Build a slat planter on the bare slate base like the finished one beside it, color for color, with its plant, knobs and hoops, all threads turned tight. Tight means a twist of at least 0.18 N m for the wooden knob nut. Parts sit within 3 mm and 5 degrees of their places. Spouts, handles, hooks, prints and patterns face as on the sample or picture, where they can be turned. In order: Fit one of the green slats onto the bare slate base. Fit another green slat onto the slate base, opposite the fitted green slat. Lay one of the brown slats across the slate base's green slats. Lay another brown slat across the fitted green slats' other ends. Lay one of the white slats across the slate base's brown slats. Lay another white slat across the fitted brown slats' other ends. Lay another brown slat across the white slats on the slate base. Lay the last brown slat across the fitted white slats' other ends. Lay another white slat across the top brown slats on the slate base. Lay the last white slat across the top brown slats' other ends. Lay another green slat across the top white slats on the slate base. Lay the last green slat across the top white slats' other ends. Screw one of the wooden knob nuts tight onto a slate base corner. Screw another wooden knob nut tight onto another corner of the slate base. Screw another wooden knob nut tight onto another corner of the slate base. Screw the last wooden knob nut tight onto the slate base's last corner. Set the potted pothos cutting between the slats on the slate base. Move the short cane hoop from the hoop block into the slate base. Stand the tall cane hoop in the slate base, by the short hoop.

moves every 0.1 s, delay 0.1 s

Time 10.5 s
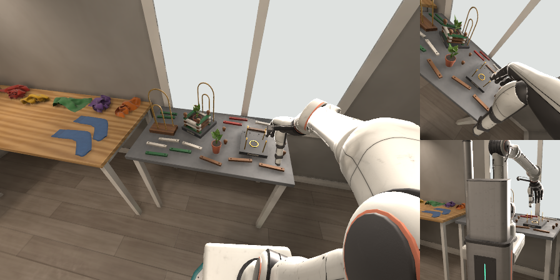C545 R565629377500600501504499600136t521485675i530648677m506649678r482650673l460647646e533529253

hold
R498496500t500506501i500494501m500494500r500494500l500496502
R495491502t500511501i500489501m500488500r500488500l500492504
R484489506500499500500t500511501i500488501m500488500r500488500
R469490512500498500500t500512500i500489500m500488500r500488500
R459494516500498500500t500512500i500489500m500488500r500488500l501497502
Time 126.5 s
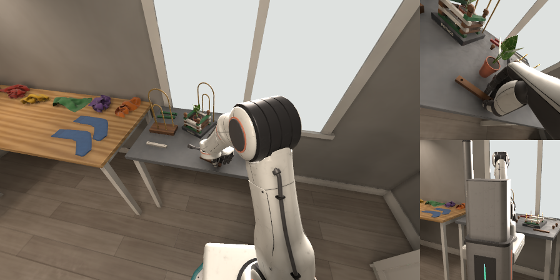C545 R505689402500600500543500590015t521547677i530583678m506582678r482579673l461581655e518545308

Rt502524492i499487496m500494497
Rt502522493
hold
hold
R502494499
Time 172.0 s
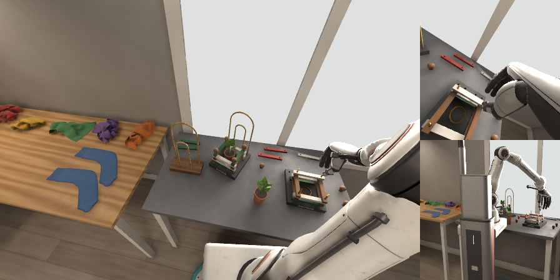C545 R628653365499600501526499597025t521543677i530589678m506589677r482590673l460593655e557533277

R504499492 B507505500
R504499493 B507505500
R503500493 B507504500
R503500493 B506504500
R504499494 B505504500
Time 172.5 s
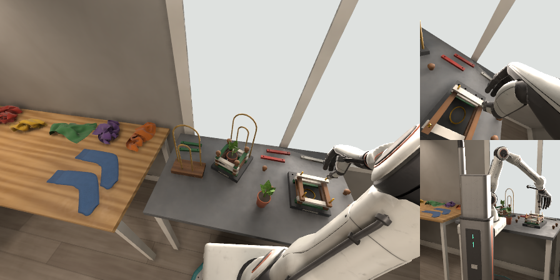C545 R630653361499600501526499597025t521543677i530589678m506589677r482590673l460593655e557533276

R502499495 B505503500
R502500495 B504503500
R502500495 B504503500
R501499496 B503502500
R501499497 B503501500
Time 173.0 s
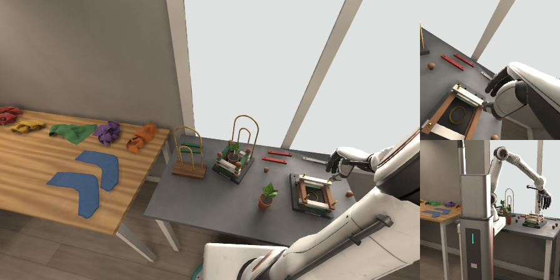C545 R632653358499600501526499597025t521543677i530589678m506589677r482590673l460593655e558533275

R502499497 B502501500
R501499498 B502502500
hold
R499500499
hold
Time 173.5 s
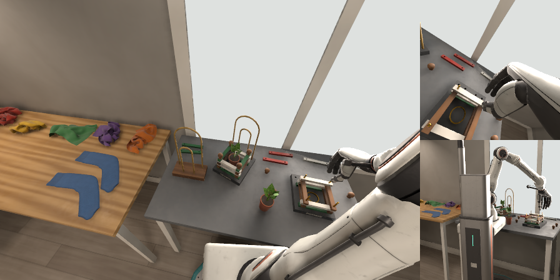C545 R633653357499600501526499597025t521543677i530589678m506589677r482590673l460593655e558533275

R500499499
hold
hold
R503498504
R508497511
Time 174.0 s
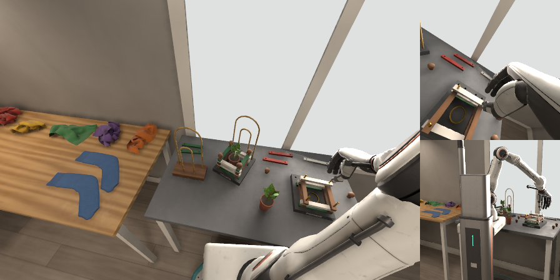C545 R633653357499600501526499597025t521543677i530589678m506589677r482590673l460593655e558533275

R516503521500501500500
R522510529
R526517534500502499500
R528520538
R528522539
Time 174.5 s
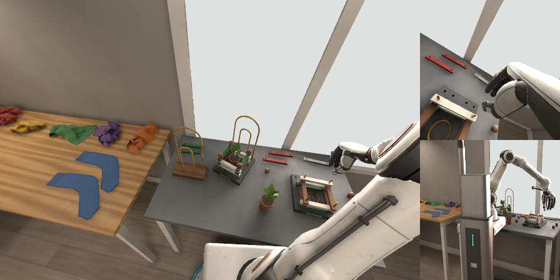C545 R642657370498600500527500596025t521543677i530589678m506589677r482590673l460593655e568539284

R526522538501501499500
R525523538
R524524538501501498500
R521526534501501498500
R516526528
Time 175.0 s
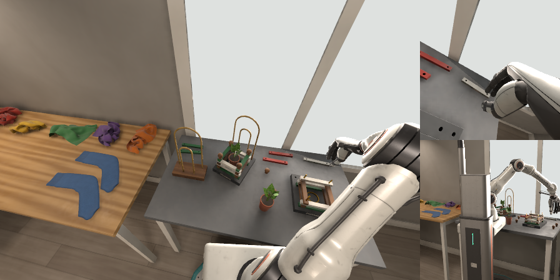C545 R658672393498600499528502596025t521543677i530589678m506589677r482591673l460593655e584555300

R509521517502501498500
R503514507
R500505502
R500501500
hold
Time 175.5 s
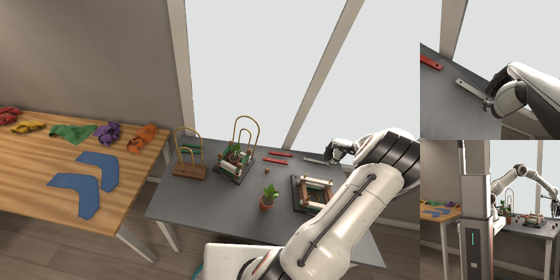C545 R662681399500600500529501596025t521543677i530589678m506589678r482591673l460593655e589565307

R499499499
hold
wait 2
R499503502
R498507505500501500500
R497512505
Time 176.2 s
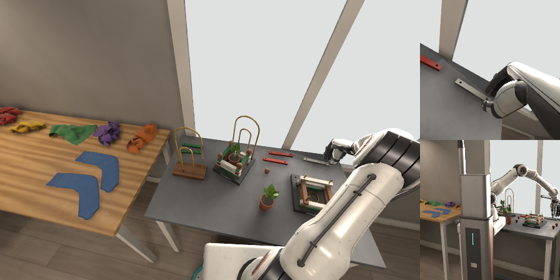C545 R662682400500600500529500596025t521543677i530589678m506589678r482591673l460593655e590566307

R498513503
R499513501
R499509500
R500504499
hold
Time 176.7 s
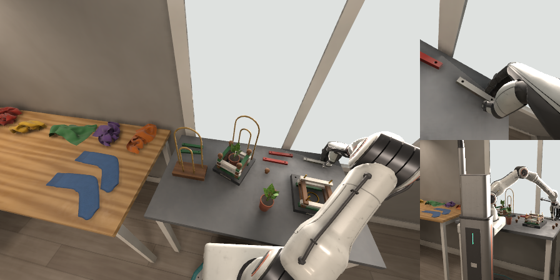C545 R661689402500600500530500595025t521543677i530589678m506589678r482591673l460593655e591570310

hold
Rt500505500i500495500m500496500r500494500l501495500
hold
Rt500505500i500494500m500496500r500494500l500495500
Rt500504500i500494500m500496500r500494500l500495500
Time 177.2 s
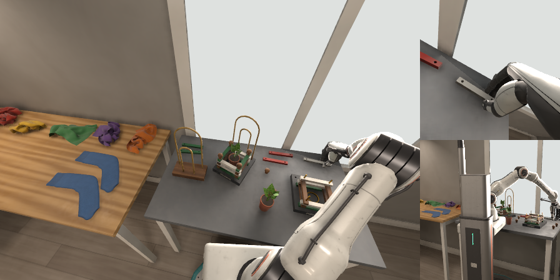C545 R662689402500600500530500595017t522547677i530586678m506586678r482585673l461589655e591570310

Rt499500500i500494500m500496501r500494500l500495500
Rt500501499i500497499m500501500l500495500
R498501498t501509497i499495498m500500499l500496500
Rt502518495i499492497m500498498
Rt502523493i499488496m500495498
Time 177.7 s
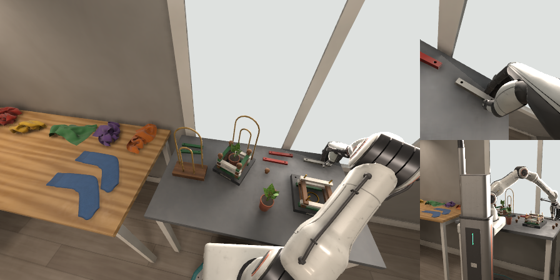C545 R661689402500600500530500595015t521548676i530583679m506585678r482579673l461582655e591570310

Rt502520494m500494498
Rt502520494i499487496r500499500
Ri499487495m500493497
hold
hold
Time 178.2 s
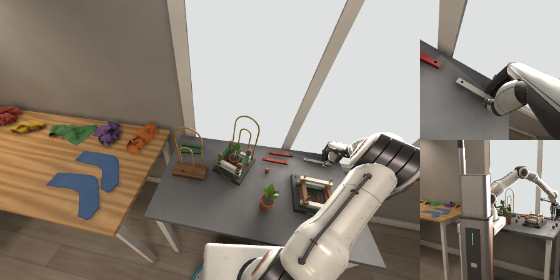C545 R661689402500600500530500595013t521550676i530583679m505585678r482578673l461581655e591570310

R499494498
R498486497
R495472491500500499500
R490463483
R485463473
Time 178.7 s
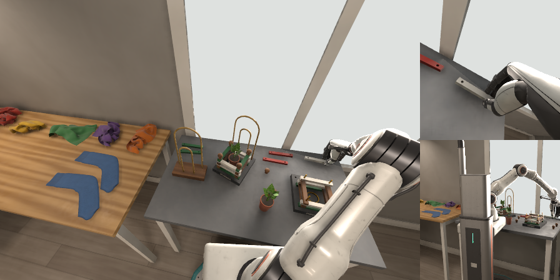C545 R660683400500600500530500595013t521550676i530583678m505585678r482578673l461581655e589565307

R480467465499499500500
R477470462
R476472460499499500500
R475474458
R475476457499499501500
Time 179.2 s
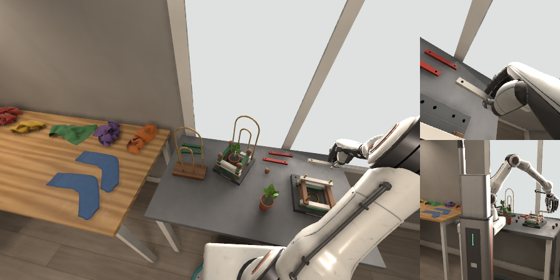C545 R649664380503600501530498595013t521550676i530583678m505585678r482578673l461581655e576546293

R475478457499498501500
R475479456
R475481456498499501500
R475483455498499501500
R476486454498499501500
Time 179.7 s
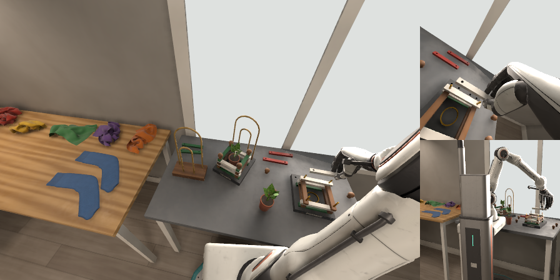C545 R637653356504600501528498596013t521550676i530583678m505585678r482578673l461581655e559534276

R477489453498498501500
R479495455
R482502461499499501500
R488509474
R495511488
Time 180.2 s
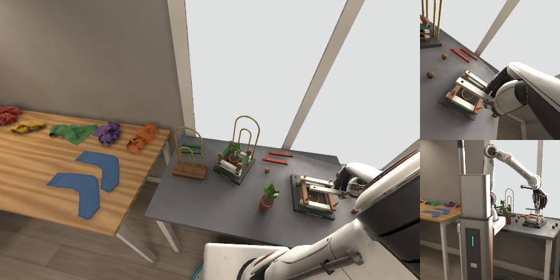C545 R626650334504600501526498596013t521550676i530583678m505585678r482578673l461581655e542529263

R499508496498499501500
hold
R499500500
hold
hold
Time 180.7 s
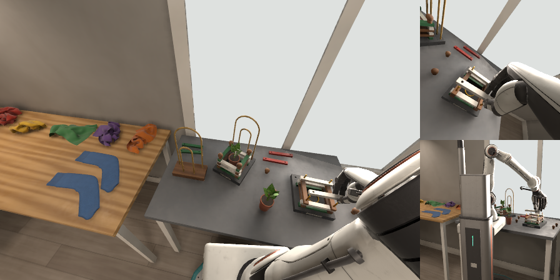C545 R625652332504600499525500597013t521550676i530583678m505585678r482578673l461581655e543529263

hold
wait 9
R499504500501501499500
R499509499502502499500
R499510498
R500508499
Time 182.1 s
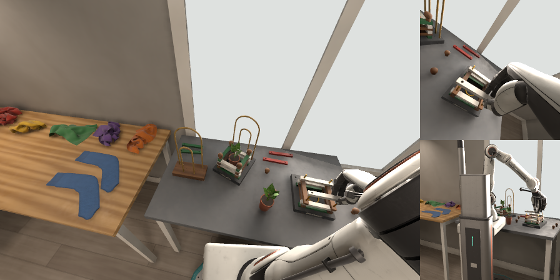C545 R625655331504600501527498596013t521550676i530583678m505585678r482578673l461581655e543529264

R500508500
R500508500
R499507500
R499506500
hold
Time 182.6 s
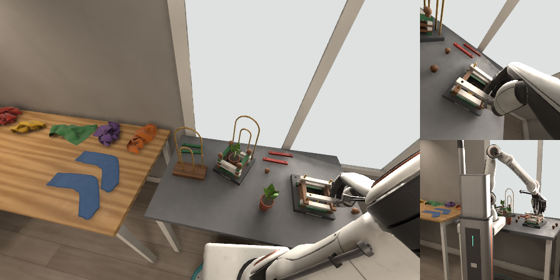C545 R625660331504600501527498596013t521550676i530583678m505585678r482578673l461581655e546529265

hold
hold
R500504500
R500509500500501500500
R500514499501501502500
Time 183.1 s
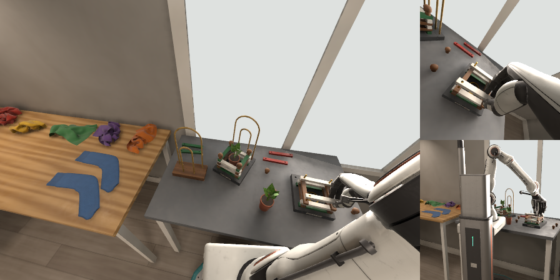C545 R625662331504600501527498596013t521550676i530583678m505585678r482578673l461581655e547530265

R500516499501500503500
R501514500501500502500
R500510500
hold
hold
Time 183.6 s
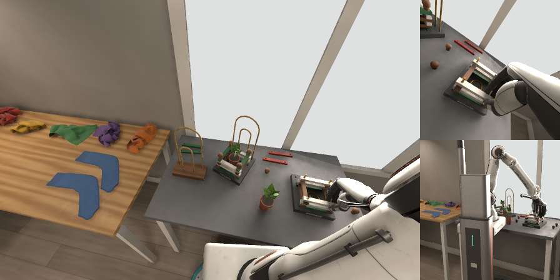C545 R625669331501600502528498596013t521550676i530583678m505585678r482578673l461581655e554531268

R500500500500500500500t502514496i499490497m501495498r500499499
Rt501505499i500497499m500498499r500499500
Rt500499500i500501500m500501500r500501500
Rt500499500i500501500r500502501l500502500
Rt500498500i500502500m500502500r500503500l500503500
Rt500498500i500502500m500503500r500504500l500504500
